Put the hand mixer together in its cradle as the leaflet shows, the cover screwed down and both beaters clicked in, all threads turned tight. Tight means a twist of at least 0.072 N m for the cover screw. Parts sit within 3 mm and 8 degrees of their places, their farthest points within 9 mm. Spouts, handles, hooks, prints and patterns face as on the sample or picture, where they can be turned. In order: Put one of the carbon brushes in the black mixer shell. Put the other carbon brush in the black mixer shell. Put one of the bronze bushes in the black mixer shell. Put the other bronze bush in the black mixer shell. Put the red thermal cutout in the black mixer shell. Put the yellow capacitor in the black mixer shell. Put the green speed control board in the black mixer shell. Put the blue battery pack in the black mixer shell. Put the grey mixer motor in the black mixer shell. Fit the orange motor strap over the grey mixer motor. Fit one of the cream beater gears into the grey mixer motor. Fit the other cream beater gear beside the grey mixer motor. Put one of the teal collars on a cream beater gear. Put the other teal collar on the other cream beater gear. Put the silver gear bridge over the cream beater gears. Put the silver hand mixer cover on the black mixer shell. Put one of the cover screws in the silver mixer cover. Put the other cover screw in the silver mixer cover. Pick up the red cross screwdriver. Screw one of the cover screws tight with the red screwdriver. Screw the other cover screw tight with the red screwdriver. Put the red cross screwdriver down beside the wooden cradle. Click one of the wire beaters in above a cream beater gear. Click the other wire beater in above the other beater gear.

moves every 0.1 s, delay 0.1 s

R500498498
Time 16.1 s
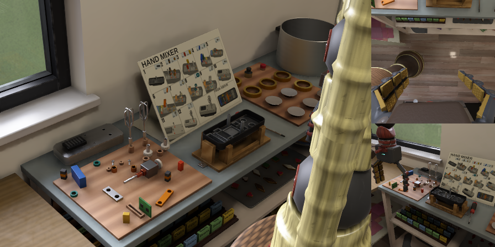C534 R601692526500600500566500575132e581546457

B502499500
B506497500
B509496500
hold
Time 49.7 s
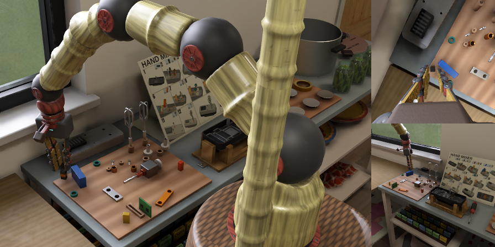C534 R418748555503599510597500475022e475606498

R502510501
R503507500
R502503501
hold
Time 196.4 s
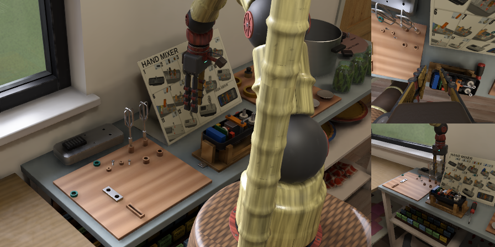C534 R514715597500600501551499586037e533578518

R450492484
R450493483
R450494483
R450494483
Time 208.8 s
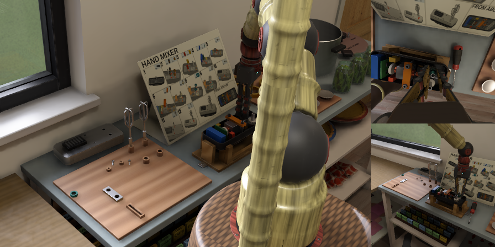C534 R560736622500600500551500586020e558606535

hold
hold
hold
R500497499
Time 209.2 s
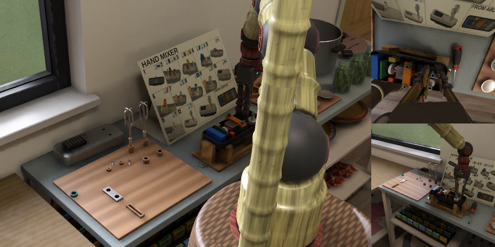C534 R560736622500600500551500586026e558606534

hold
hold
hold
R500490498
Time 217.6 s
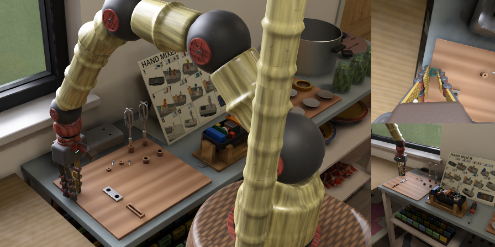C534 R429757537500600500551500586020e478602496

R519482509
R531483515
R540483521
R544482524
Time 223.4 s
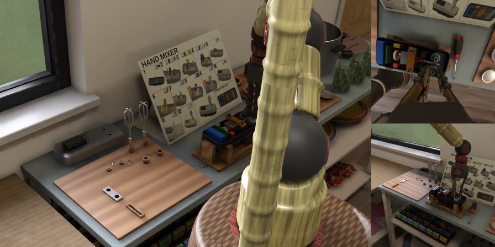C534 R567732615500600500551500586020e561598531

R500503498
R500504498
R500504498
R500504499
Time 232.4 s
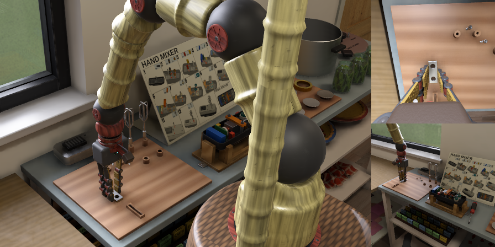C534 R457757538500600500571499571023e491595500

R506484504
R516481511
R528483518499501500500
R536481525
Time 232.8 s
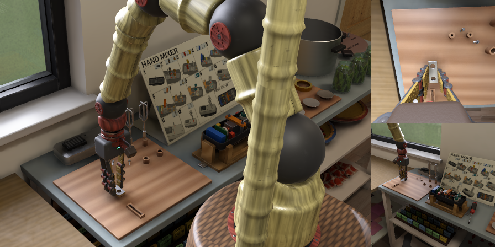C534 R462751541500600500571500571023e497590502

R540480527
R540479529
R540480528
R540480528
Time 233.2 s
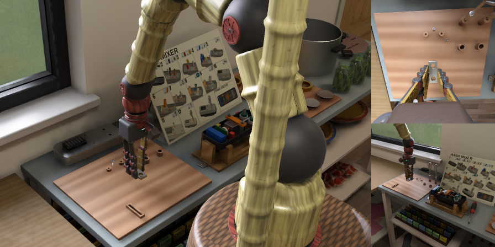C534 R478743554500600499571501570023e510584507

R541480528
R541480528
R541481528
R541482528
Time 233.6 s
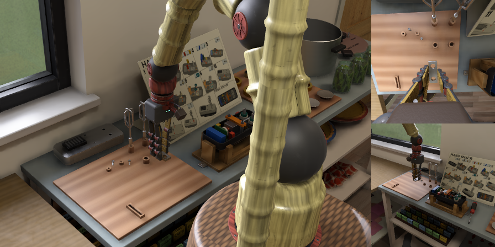C534 R496736567500600499571501570023e522580511

R541484529
R541486529
R541486528
R541487529
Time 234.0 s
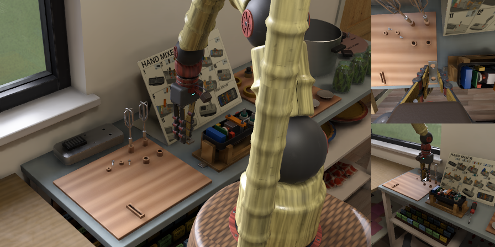C534 R513730580500600499571501570023e533580515

R542489529
R542490529
R542491528501501500500
R542491529
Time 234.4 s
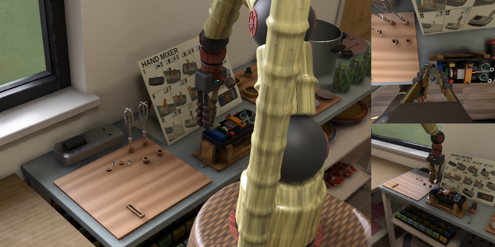C534 R531726594500600499571501570023e543582520

R543493529
R542493529
R542493529
R539493527
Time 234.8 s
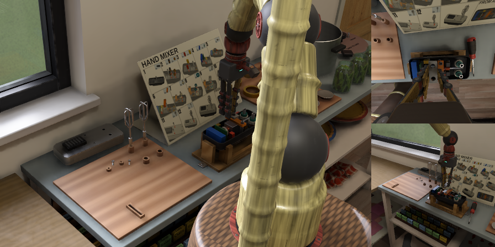C534 R547724605499600499572501570023e551587524

R536495524
R527501517
R517507511
R508511504
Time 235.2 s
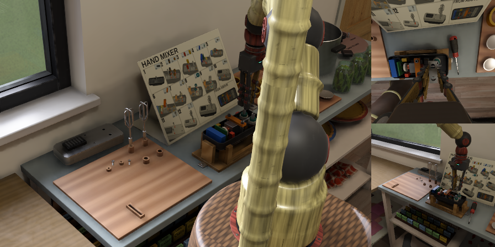C534 R563724617499600499572501570023e559596530

R502510501
R500506498
R500501498500500500500
hold
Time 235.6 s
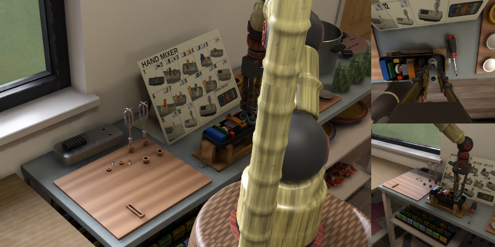C534 R564728618500600500572500570023e560598531

hold
hold
hold
R499497498
R498497497
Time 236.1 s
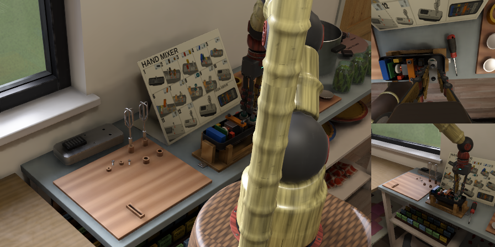C534 R564728618500600499572501570023e560599531

hold
hold
hold
hold
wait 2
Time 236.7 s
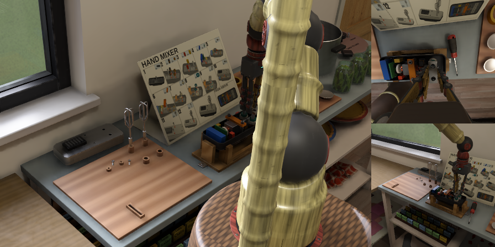C534 R564728618500600499572501570023e559598531

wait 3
R500499499
R500502499
R500503498
R500503498
R500503498
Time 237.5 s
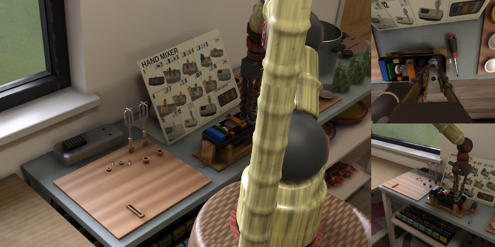C534 R564730618500600499572501570023e559599532

R500504498
R500504499
R500504499
R500504498
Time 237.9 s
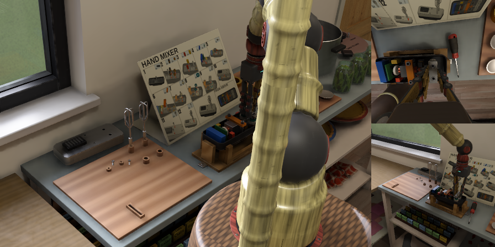C534 R564732618500600499572501570023e559601532

R500503498
R500502498
hold
hold
R500499498500500500510
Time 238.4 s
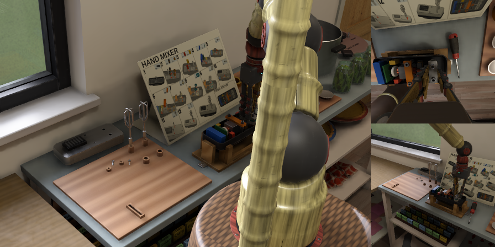C534 R564734618500600500572500570023e559602533

R500498498500500500506
hold
hold
hold
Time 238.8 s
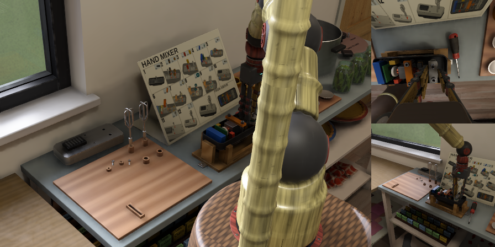C534 R564734618500600499572500570032e559602533

hold
hold
hold
R500491499
R500484498
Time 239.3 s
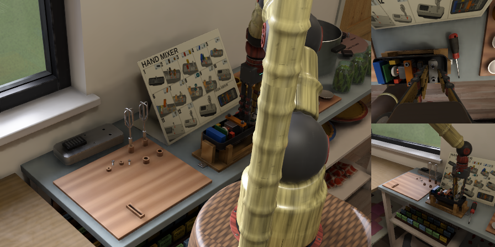C534 R564733618500600499572501570029e559602532

R500476498
R500473498
R500475499
R500483498
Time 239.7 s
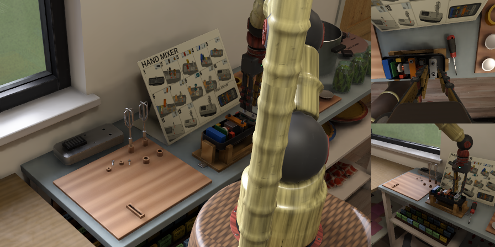C534 R564723618500600500572500570029e559595530

R500491498
hold
R500498499
hold
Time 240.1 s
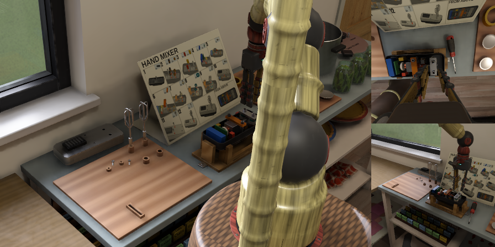C534 R564721618500600499572500570029e559594529

hold
R500498497
R499498496 B500498500
R498498495 B501497500
R498498495 B501496500
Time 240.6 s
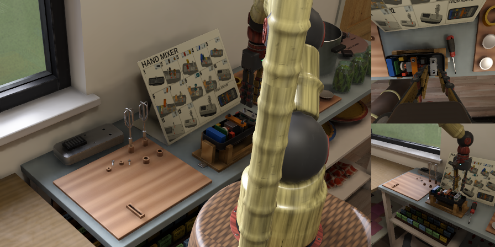C534 R564721618500600499572500570029e559593530

R497499495 B501494500
R496498493 B501493500
R496497491 B501492500
R495497490 B502491500
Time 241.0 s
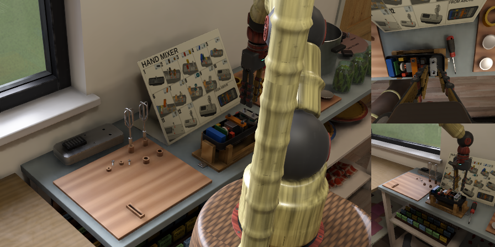C534 R564721618500600500572500570029e560591531

R495498490 B502490500
R494499489 B502489500
R493498488 B502488500
R493497487 B502487500
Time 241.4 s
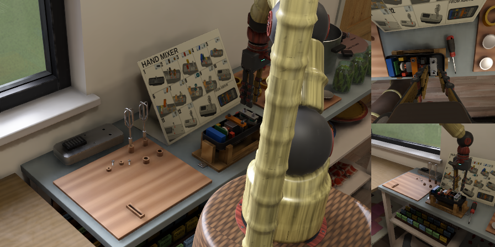C534 R564721618500600500572500570029e561589533

R493498487 B502486500
R492498486 B503486500
R492498486 B503485500
R491498485 B503485500
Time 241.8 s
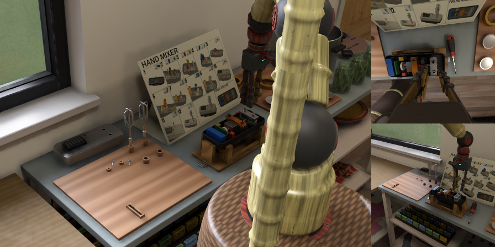C534 R564721618500600500572500570029e563585536

R491498484 B503484500
R491498484 B503484500
R491498485 B503483500
R491499484 B503483500
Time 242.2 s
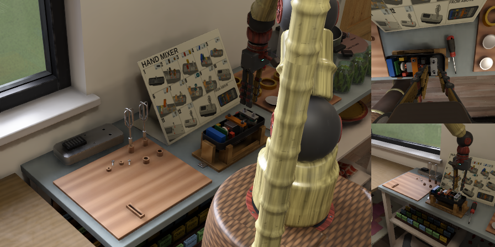C534 R563721618500600500572500570029e564582538

R491498484 B503483500
R491498484 B503483500
R491497484 B503483500
R491498485 B503484500
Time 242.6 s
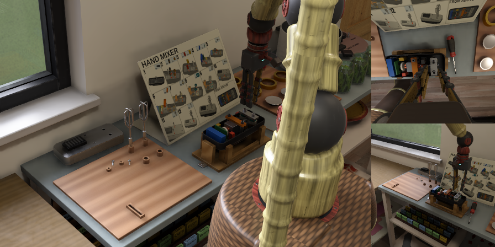C534 R564721618500600500572500570029e566578542

R491498484 B503484500
R491498485 B503484500
R492498485 B503485500
R492498486 B503485500
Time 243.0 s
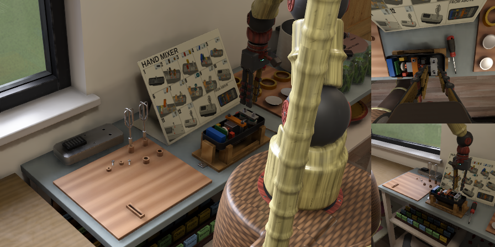C534 R563721618500600500572500570029e568575545

R492498486 B502486500
R493498488 B502487500
R494498487 B502487500
R493498488 B502488500
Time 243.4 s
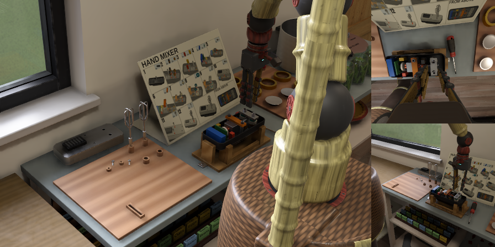C534 R564721618500600500572500570029e569573547

R494498490 B502489500
R495499490 B502490500
R496498491 B502491500
R496498492 B502493500
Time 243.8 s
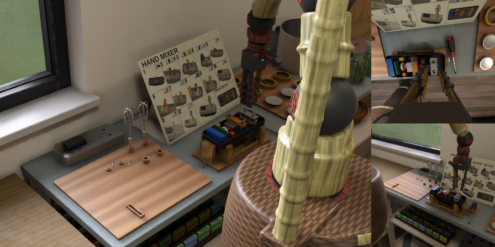C534 R564721618500600500572500570029e570571550

R496498494 B501494500
R497498494 B501495500
R498498495 B501496500
R499498497 B500497500
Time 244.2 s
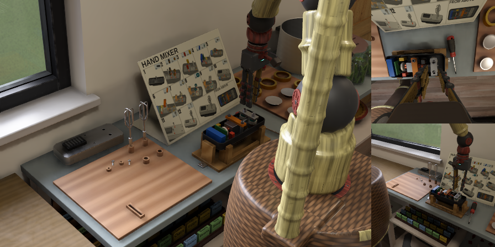C534 R564721618500600500572500570029e571571551

hold
R500498498
hold
hold
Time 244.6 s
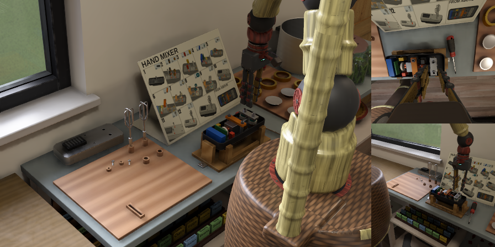C534 R564721618500600499572500570029e571570551

hold
hold
hold
hold
hold
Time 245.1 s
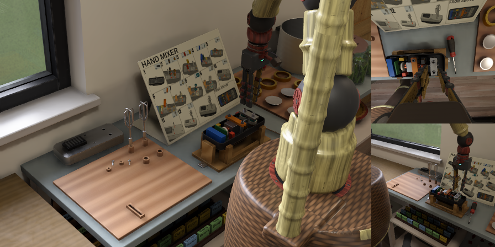C534 R564721618500600499572500570029e571571551

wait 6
R500490498500500500540
R499481498500500500540
R493470497500500500540
R485466495500500500540
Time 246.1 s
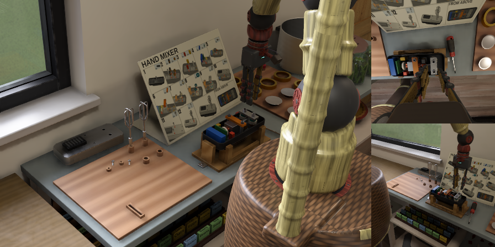C534 R563716617500600499572501570029e571566548

R470472494500500500540
R456484491500501500540
R448494490500501500540
R447498490500500500534
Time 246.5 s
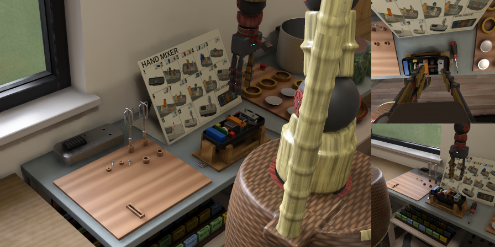C534 R549707614500600500572500569056e562562543

R448500490
R448500490500501501500
R448500489
R448500489
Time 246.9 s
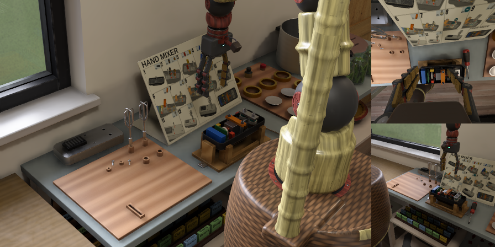C534 R526707610501600500573500568085e551563541

R447501489
R447501490
R448501490
R448502489500501501500
